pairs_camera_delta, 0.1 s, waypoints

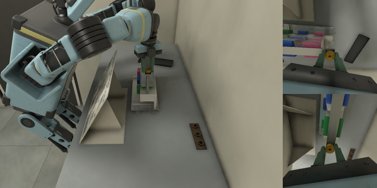R 29 -116 890, 0 80 60, 93 -22 29, 28. L 28 -294 1134, 0 80 60, 16 -59 79, 28. Base. Camera 690, 0 -80 -60

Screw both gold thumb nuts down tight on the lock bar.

R: position x=+2 y=+0 z=+0 rotation rx=+0.3 ry=+30.5 rz=+22.4 grip=-9 | L: position x=+0 y=-1 z=+0 rotation rx=+0.2 ry=+29.4 rz=+22.4 grip=-9 | base forward=+0 left=+0 turn_left=+0.0
